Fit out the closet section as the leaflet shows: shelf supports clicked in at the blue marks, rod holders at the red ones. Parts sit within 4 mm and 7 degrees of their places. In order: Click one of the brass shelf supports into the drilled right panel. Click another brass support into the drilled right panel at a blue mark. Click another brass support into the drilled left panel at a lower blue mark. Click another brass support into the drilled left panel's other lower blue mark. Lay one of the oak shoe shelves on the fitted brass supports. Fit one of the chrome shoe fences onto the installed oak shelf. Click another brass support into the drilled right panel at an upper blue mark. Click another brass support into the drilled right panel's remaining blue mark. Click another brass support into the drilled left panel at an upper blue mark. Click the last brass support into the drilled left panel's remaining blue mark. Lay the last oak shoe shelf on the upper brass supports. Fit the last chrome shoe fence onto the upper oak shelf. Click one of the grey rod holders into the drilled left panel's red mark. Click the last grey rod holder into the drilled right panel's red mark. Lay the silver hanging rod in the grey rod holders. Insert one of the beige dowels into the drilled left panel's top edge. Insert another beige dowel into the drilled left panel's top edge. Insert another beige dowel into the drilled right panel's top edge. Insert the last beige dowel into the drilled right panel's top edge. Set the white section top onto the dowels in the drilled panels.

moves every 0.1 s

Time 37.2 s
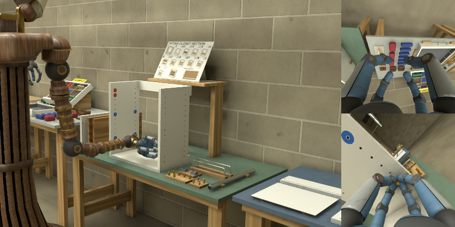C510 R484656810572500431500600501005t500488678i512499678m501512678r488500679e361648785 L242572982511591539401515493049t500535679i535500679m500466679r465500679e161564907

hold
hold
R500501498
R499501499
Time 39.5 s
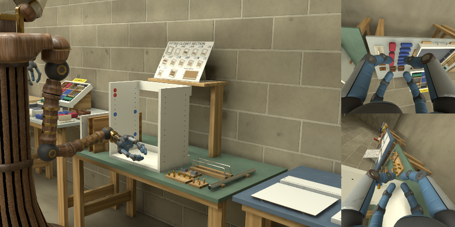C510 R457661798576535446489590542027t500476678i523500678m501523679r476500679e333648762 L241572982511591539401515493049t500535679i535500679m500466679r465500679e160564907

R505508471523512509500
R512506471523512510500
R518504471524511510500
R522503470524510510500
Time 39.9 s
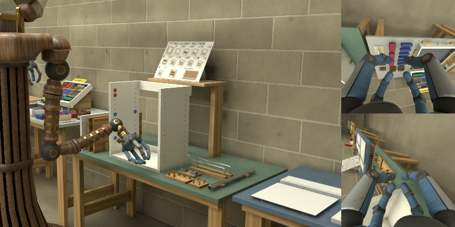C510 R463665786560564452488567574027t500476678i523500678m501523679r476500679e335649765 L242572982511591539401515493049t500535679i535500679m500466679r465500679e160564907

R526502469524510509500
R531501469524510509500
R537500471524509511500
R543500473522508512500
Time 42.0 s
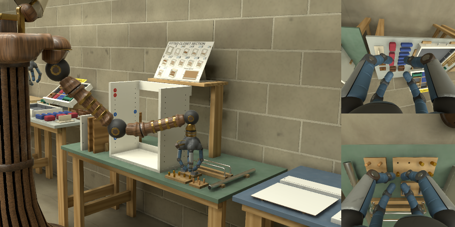C510 R526669765500600500499500600027t500476678i523500678m501523679r476500679e424617777 L242572982511591539401515493049t500535679i535500679m500466679r465500679e160564906

hold
R499500501
hold
hold
R500510499500500501500
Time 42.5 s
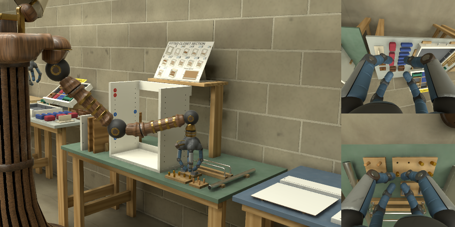C510 R526669765500600500499500600027t500476678i523500678m501523679r476500679e424617777 L242572982511591539401515493049t500535679i535500679m500466679r465500679e160564906

R500520499
R500523499
R500520499
R499512499
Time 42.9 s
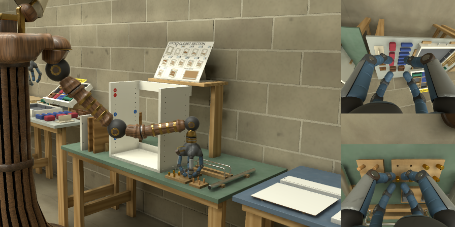C510 R526678765499600500499500600027t500476678i523500678m501523679r476500679e424618776 L242572982511591539401515493049t500535679i535500679m500466679r465500679e160564906

hold
hold
hold
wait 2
Rt500504501i496500501m499495500r505500500
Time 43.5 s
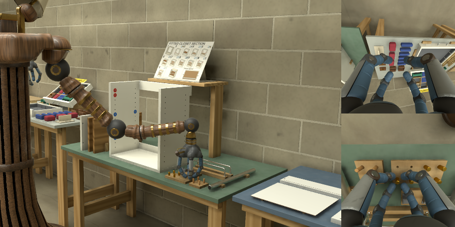C510 R526679765499600500499500600027t500476678i523500678m501523679r476500679e424618776 L242572982511591539401515493049t500535679i535500679m500466679r465500679e160564906

hold
Rt500505500i495500500m500494500r506500500
Rt500506500i494500500m500494500r506500500
Rt500506500i494500500m500494500r506500500
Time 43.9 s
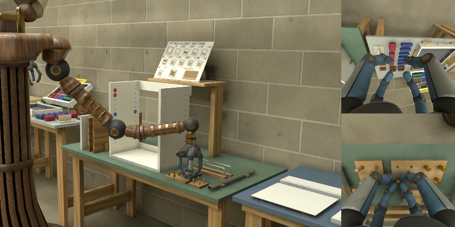C510 R526679765499600500499500600015t500482679i518500679m500517679r482500679e424618776 L242572982511591539401515493049t500535679i535500679m500466679r465500679e160564906

Rt500505500i494500500m500494500r506500500
Rt500506499i493500499m500494499r507500499
Rt500501499i493500499m500499499r502500499
Rt500506497i492500495m500491495r509500495
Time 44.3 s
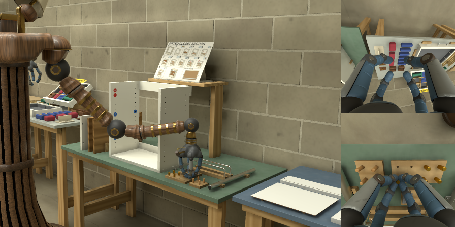C510 R526679765499600500499500600008t500486680i513500681m500514680r486500681e424618776 L242572982511591539401515493049t500535679i535500679m500466679r465500679e160564906

Rt500515491i479500486m500478486r522500486
Rt500519488i475500482m500473482r528500481
Rt500517489m500474483r527500482
hold
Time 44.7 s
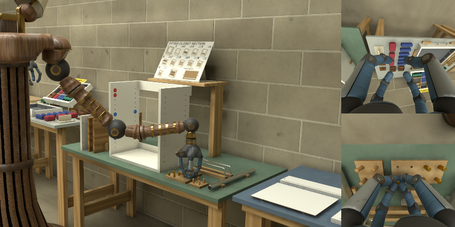C510 R526679765499600500499500600005t500487679i512500679m500512679r487500679e424618776 L242572982511591539401515493049t500535679i535500679m500466679r465500679e160564906

Rr526500483
Ri476500484
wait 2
R500491500
R500483500
R499478500
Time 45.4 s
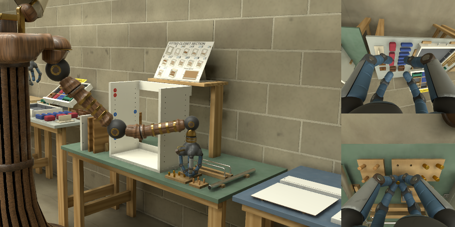C510 R526676765499600500499500600005t500487679i512500679m500512679r487500679e424618777 L242572982511591539401515493049t500535679i535500679m500466679r465500679e160564906

R497478499500500499500
R485481499501501496500
R470485500501502493500t500519488i473500481m500471480r529500480
R460488500501502491500t500521486i470500478m500468477r532500477
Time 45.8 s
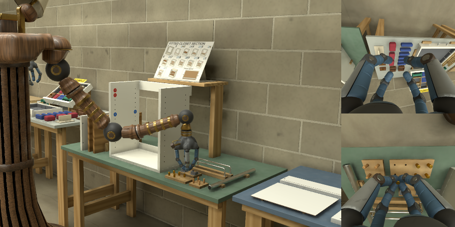C510 R520667766506600500501500600005t500488679i512500679m500512679r487500679e416625777 L242572982511591539401515493049t500535679i535500679m500466679r465500679e160564906

R454491501502502490500t500523485i467500475m500465475r535500474
R450495502503503489500e442534507
R446499506504504490500m500466475e438531506
R443502511505504493500
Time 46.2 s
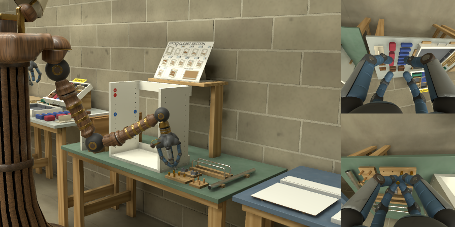C510 R502664767522598503504496600005t500488678i512500679m500512679r487500679e390640779 L242572982511591539401515493049t500535679i535500679m500466679r465500679e160564907

R443504516507505496500
R445506521510505499500
R447509524511505502500
R448510527512505503500
